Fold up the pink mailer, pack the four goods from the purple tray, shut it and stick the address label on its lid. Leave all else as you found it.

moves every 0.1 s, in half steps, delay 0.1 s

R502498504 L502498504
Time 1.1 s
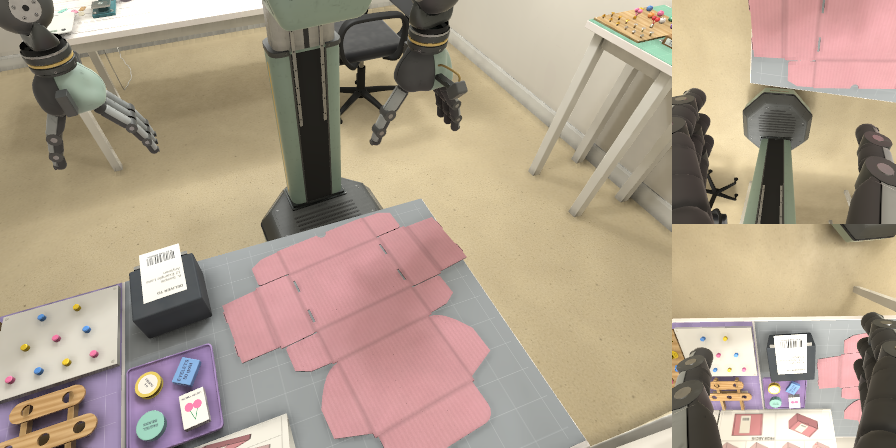C549 R402602384501600500592499539126t500425645i523574647m500574647r477574647e374509452 L534604400500600500408500461126t500576645i523426647m500426647r477426647e570518464

hold
R499498503
R495500504499502498500
R492504506498502496500
R488508507498502494500
R485510506499504492500
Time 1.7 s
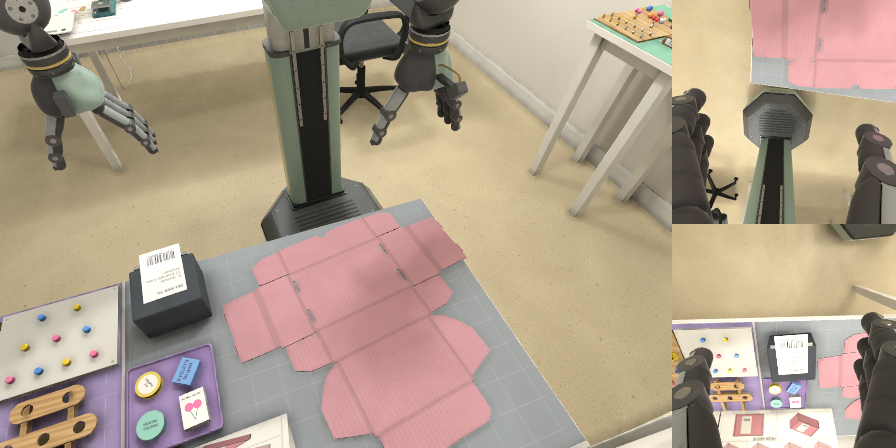C549 R400603384503600499593497538126t500425645i523574647m500574647r477574647e372511453 L534604400500600500408500461126t500576645i523426647m500426647r477426647e570518464

R485514506499504492500
R485516506498504490500e473534509
R488522507497502488500e468542512
R489528509499502487500e467546510
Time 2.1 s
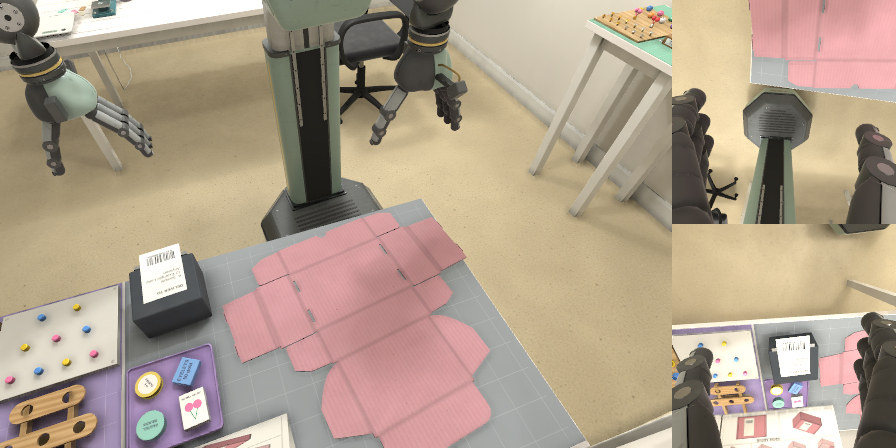C549 R397606384510599498593491535126t500425645i523574647m500574647r477574647e366518456 L534604400500600500408500461126t500576645i523426647m500426647r477426647e570519464

R495532509498502486500e470550506
R501538508498502486500e470556506
R512544508499498483500e473562503
R520546507499496483500e477568497
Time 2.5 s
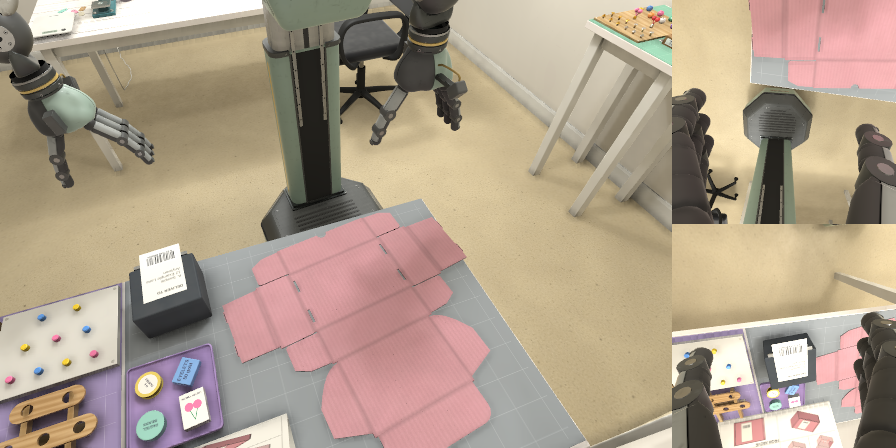C549 R397614385521598497592481534126t500425645i523574647m500574647r477574647e359530458 L534604400500600500408500461126t500576645i523426647m500426647r477426647e570518464

R533550506498494481500e480578493
R544550501498492481500e486580487
R556552500498490481500e493582479
R571550498498486481500e503580471
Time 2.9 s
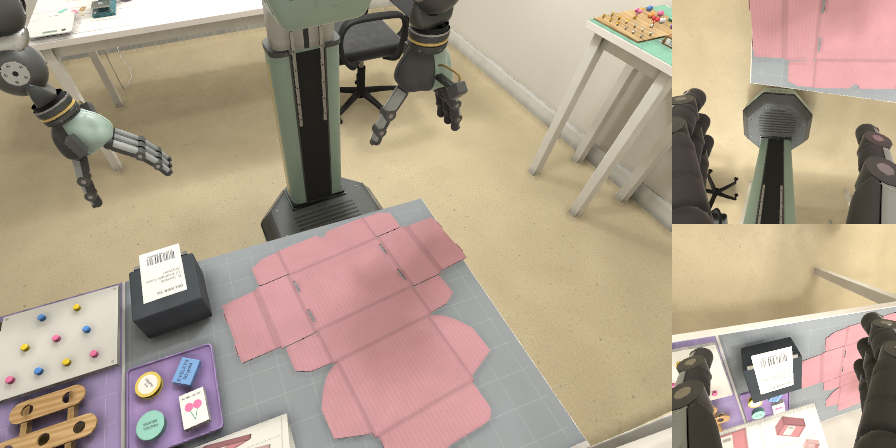C549 R406627385537593498585467540126t500425645i523574647m500574647r477574647e356546456 L534604400500600500408500461126t500576645i523426647m500426647r477426647e570518464

R587546495498482481500e511582459
R595540494497478484500
R605532492494476485500e526572450
R611526494495474487500e537560443
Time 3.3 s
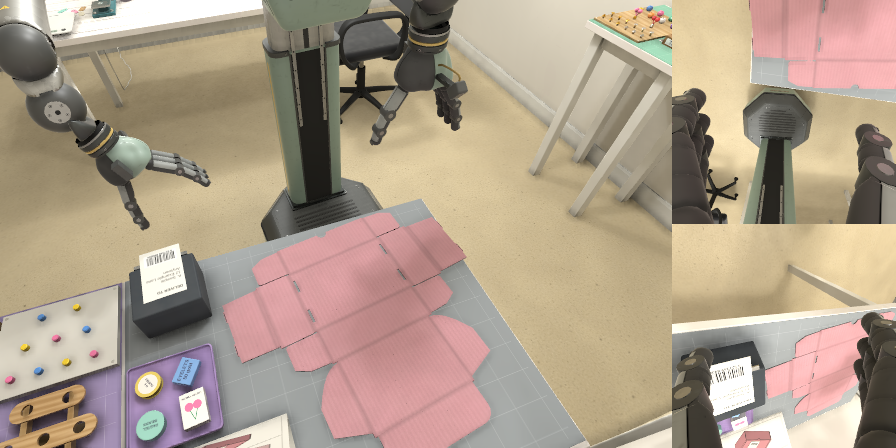C549 R427636383548588503573458554126t500425645i523574647m500574647r477574647e359562447 L534604400500600500408500461126t500576645i523426647m500426647r477426647e570518464

R618514495493470490500e548550434
R623506498492468491500e554540433
R622502505492468492500e559528434
R617498509491466495500e563514434
